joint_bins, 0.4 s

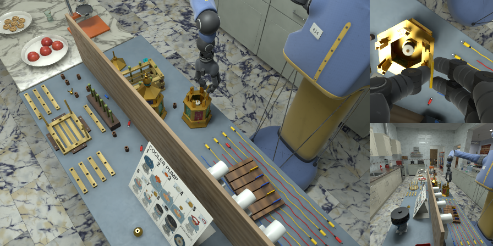R joints 112 48 -116 129 -71 9 45, 577 -225 1078, -5 8 -100, -55 83 9, 0, tips 0 -11 176, 15 11 178, -15 10 178. Torso joints 814. Base. Camera 1185 536 2202, -30 -47 -83, -85 53 0

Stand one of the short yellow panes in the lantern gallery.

125 128 127 128 129 123 127 0 128 128 128 128 128 128 128 128 128 128 128 128 128
